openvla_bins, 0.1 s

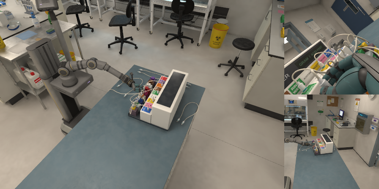R 10 -49 1419, 97 14 -19, -23 68 -69, 8, tips 12 27 105, 21 48 106, 6 48 106. Base. Camera 1977, -1 -69 -72

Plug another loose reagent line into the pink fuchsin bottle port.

128 129 129 128 128 128 0 128 128 128 128 128 128 128 128 128 128 128 128
